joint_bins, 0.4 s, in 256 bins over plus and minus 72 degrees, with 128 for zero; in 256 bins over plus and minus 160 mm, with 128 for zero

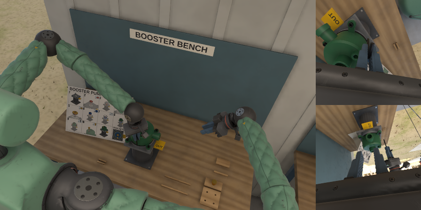R joints 84 86 -87 108 -48 72 -77, 631 -494 1121, 1 71 -71, -100 1 0, 24. L joints 102 7 -110 116 87 -71 -29, 541 -184 1016, 11 2 -99, -68 73 -6, 6. Torso joints 758. Base. Camera -151 -510 1997, 68 22 -70, 34 -94 4

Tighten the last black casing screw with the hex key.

128 128 128 128 128 128 128 55 127 120 129 119 125 125 198 1 127 128 128 128
